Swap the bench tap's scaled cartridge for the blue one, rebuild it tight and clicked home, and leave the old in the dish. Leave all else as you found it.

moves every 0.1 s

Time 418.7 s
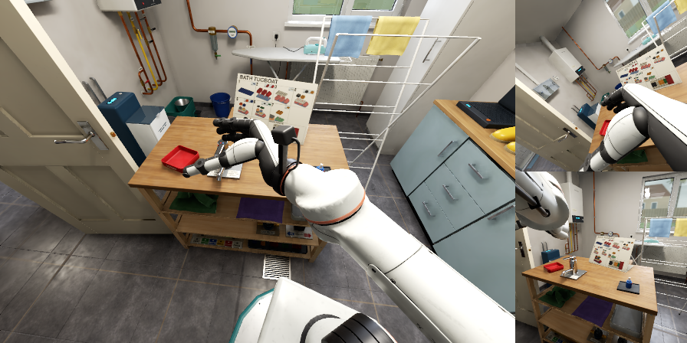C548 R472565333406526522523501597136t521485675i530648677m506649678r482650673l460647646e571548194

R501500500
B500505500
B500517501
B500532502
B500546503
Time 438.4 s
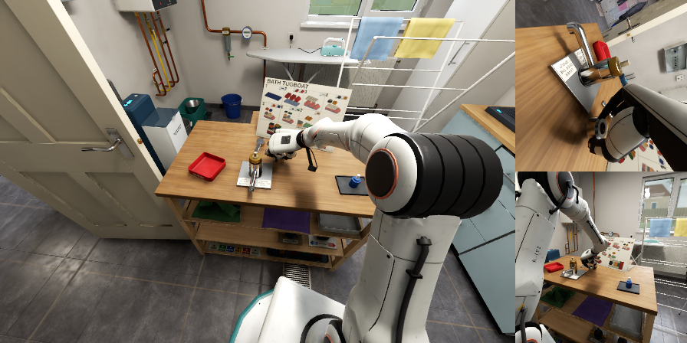C548 R526649413507586551402497519029t523532676i521602678m509564589r486561580l469559572e550542288

R503512500
R502508500
R501506500
R500505499
hold
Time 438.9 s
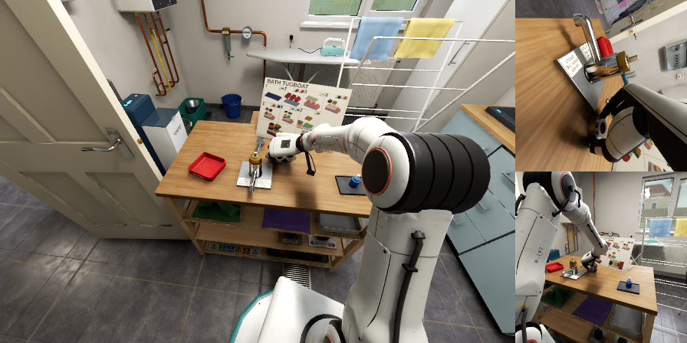C548 R527654413508585551402497520029t522532676i521602678m509564589r486561580l469559572e550543290

hold
R501500499
Rt501522495
Rt501516497i502483497
Rt501506499i501494499
R500501499t501499500i500501500
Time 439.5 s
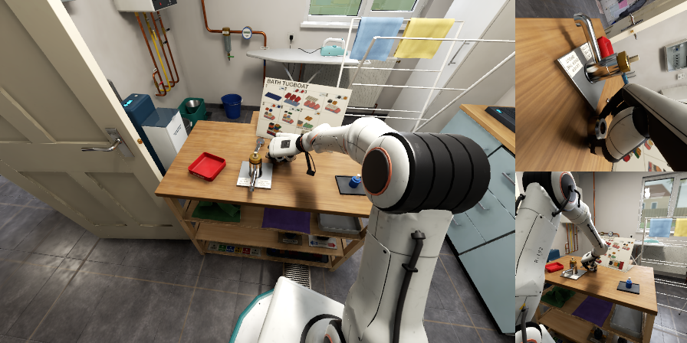C548 R527654413508585551402497520030t521532676i521602678m509564589r486561580l469559572e550543290

R500500499t501499500i500501500
Rt501498500i500501500
R501499499t501497500i500502500
Rt501493500i500505500m500499503r500499502l500499502
Rt501488500i500510500m500499508r500498506l500499504
Rt501487500i500507500m500497510r500498505l500498504
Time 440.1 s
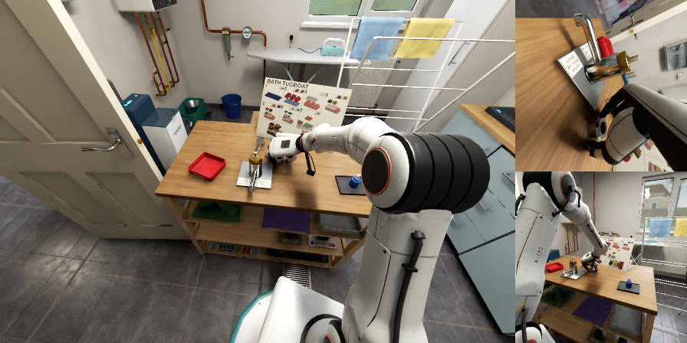C548 R527654413508585551402497520040t521525676i521610678m509563592r486559582l469558574e550543290

Rt501490500i500503500m500498510r500498509l501498508
R500494498t501494500m500500508l501498506
R500487498t501500501i500499500m500501506r500499507l501499507
R498480498498507501500t500503500
R496476497494515501500t500511500i501493500m500501500r500500501l501500501
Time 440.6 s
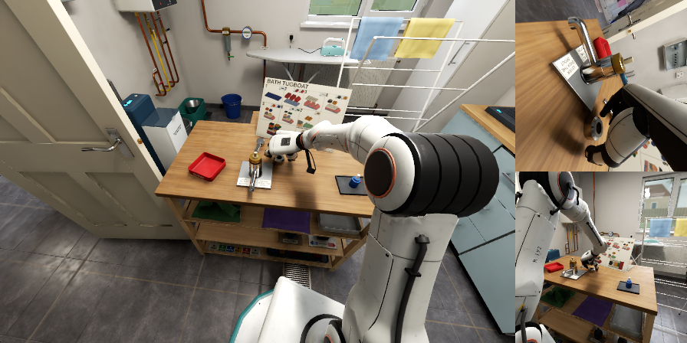C548 R527650413509586550403497524049t522517677i521613678m509562605r486557593l469556584e549541288

R493475496493519502500t499504500i500497500m500500501r500500501l501500500
R491477495494520502500t500505500i500497500
R491479494494520502500t500506499i500493499m500499500r499500500
R491480494494519502500t500499500i500499500m500501500r500500501
R491481494495518503500t499500500i500501500m500501500
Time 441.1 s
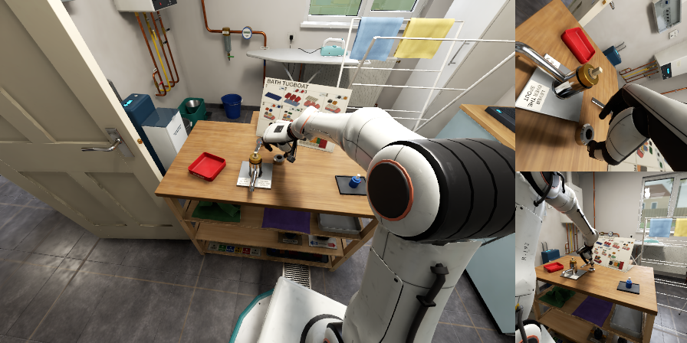C548 R523638410521592533418498557036t522526676i522605678m509561605r486557594l470556584e545537279

R490483493495518504500m500500501
R489483492496518504500t500501500
R488484492496518504500
R488484491496519504500
R488485490495520504500
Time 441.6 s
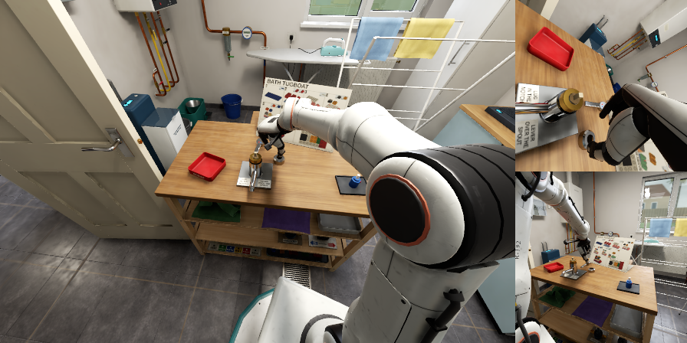C548 R517630406521596518441498581039t521525676i521608678m509562606r486557594l470556584e542535274

R487485490496520505500
R486485489497521506500
R486485487497523507500
R483484486497525508500
R481484484497527508500
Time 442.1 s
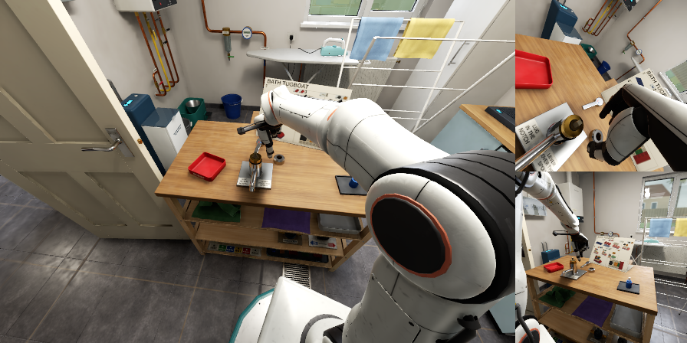C548 R508623399513599505479498598039t521525676i521608678m509562606r486557594l470556584e540533269

R481486483498527508500
R482488484499525508500
R486491487500519506500
R490494491500513504500
R495498494499507502500
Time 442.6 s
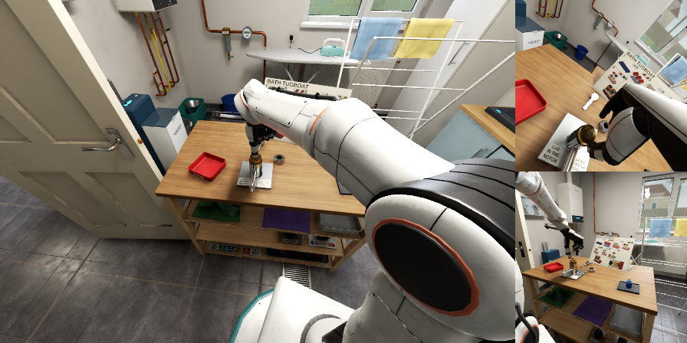C548 R499617392500600501519499598039t521525676i521608678m509562606r486557594l470556584e538532265

hold
hold
R501499499500500500500
hold
hold
R499505499
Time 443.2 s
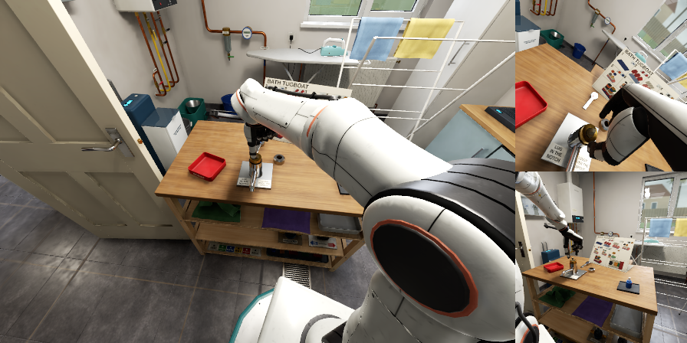C548 R498617392500600500521500598039t521525676i521608678m509562606r486557594l470556584e537532265

R498511498
R499517498
R500519499500500500500
R501518499
R501514499t500503500i500498500
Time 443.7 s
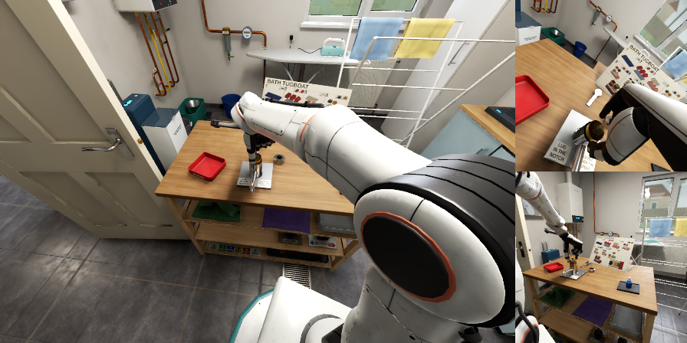C548 R497625392500600500521500598039t521525676i521608678m509562606r486557594l470556584e536533267

R501508499500500500500t500506500i500495500
R501506499
Rt500505500i500496500
Rt500504500i500496500
Rt500499500i500499500r500500499
